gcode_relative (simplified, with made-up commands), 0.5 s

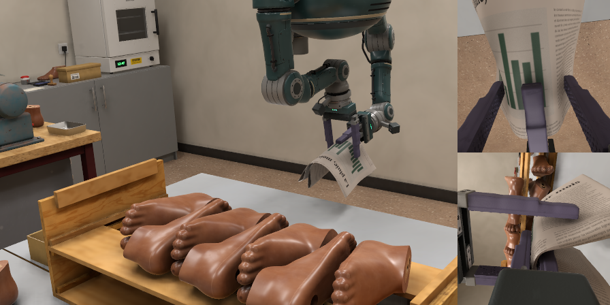R 21 -69 164, 1 98 -18, 0 -18 -98, 6. L 21 -83 140, 1 -17 -99, 100 -2 1, 71. Camera -797 1253 585, 66 -70 -27, -74 -67 -7

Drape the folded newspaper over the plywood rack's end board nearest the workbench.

T1 G91 G1 X-0.4 Y-23.0 Z0.8 A0.0 B0.0 C0.0 S15.9
T2 G91 G1 X0.5 Y-0.1 Z-0.6 A-0.3 B0.0 C0.0 S51.8
